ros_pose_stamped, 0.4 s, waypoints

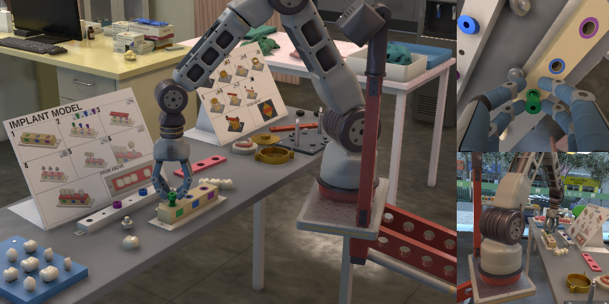R 703 304 76, -1 6 -100, -96 -29 -1, 14, tips 18 -15 147, 18 15 147, -18 17 147, -18 -17 147. Base. Camera 82 1785 826, 28 -88 -37, -95 -30 0
pose: {position: {x: 0.7028, y: 0.3040, z: 0.0762}, orientation: {x: -0.802, y: 0.596, z: 0.024, w: 0.022}}
gripper: {position: 0.0141}
thumb: {thumb_x: 0.0184, thumb_y: -0.0154, thumb_z: 0.1466}
index: {index_x: 0.0184, index_y: 0.0148, index_z: 0.1468}
middle: {middle_x: -0.0184, middle_y: 0.0173, middle_z: 0.1471}
ring: {ring_x: -0.0184, ring_y: -0.0172, ring_z: 0.1469}
base: {forward: 0.0000, left: 0.0000, turn_left: 0.000}

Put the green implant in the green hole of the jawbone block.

pose: {position: {x: 0.7032, y: 0.3040, z: 0.0660}, orientation: {x: -0.800, y: 0.599, z: 0.020, w: 0.022}}
gripper: {position: 0.0144}
thumb: {thumb_x: 0.0184, thumb_y: -0.0151, thumb_z: 0.1467}
index: {index_x: 0.0184, index_y: 0.0150, index_z: 0.1464}
middle: {middle_x: -0.0184, middle_y: 0.0023, middle_z: 0.1411}
ring: {ring_x: -0.0184, ring_y: -0.0027, ring_z: 0.1420}
